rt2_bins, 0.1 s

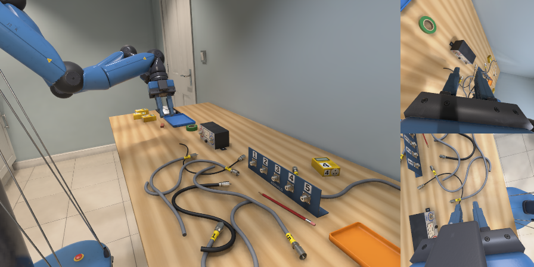R 583 -93 1036, 3 -50 -87, -100 -7 0, 27. L 623 130 1105, 62 -42 -66, 34 -61 72, 36. Base. Camera 461 -963 1262, 26 90 -34, 95 -29 -5

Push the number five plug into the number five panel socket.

0 128 128 128 128 128 128 181 128 128 128 128 128 128 157 128 127 128
